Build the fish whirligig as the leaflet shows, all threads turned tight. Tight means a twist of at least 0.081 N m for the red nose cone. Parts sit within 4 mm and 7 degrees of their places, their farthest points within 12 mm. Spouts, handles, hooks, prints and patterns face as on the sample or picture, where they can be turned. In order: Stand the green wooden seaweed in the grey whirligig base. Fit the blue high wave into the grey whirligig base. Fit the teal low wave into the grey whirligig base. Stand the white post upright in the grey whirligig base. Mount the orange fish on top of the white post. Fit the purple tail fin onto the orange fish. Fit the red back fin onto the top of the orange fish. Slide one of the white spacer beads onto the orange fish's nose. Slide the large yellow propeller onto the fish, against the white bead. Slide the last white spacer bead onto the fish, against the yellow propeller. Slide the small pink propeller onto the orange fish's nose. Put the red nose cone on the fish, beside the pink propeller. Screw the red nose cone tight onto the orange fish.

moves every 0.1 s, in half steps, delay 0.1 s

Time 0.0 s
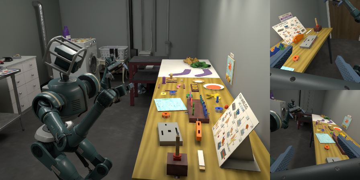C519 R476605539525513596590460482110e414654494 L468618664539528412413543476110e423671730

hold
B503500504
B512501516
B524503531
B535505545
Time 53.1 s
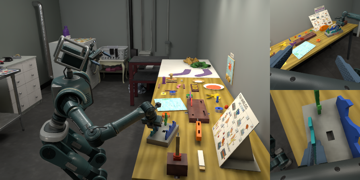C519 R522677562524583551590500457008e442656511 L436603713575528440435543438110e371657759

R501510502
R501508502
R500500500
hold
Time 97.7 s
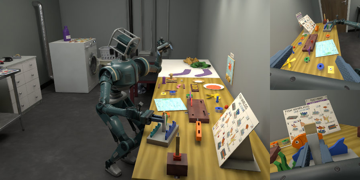C519 R534661560591501457457500409023e438670641 L565603783510528405410543504110e553657861

hold
R500504500
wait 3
R500504500501500502519
hold
hold
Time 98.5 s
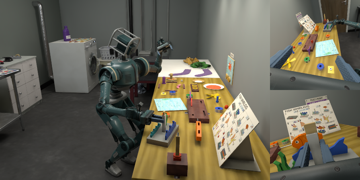C519 R534661560590501457457500409026e438670641 L565603783510528405410543504110e553657861

hold
hold
hold
R496500501
R491500505
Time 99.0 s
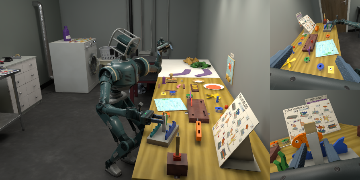C519 R534661560590502457457500409042e438670641 L565603783510528405410543504110e553657861

R481498508
R468494511503500500500
R455484511508504504504
R449474511515506506500
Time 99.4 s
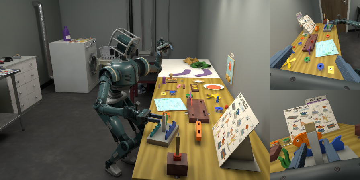C519 R529660562590503457457502410042e432669641 L565603783510528405410543504110e553657861

R444460507521508506500
R441452504528510508500
R434450502530514509500
R428452497533516509500
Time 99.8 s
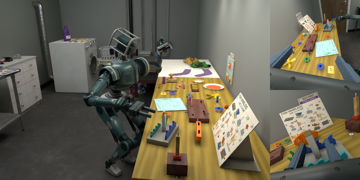C519 R516651563586516452450513415046e415654639 L565603783510528405410543504110e553657861

R425458497533516509500
R421460498533518509500
R419462499530520509500
R416466499530520509500
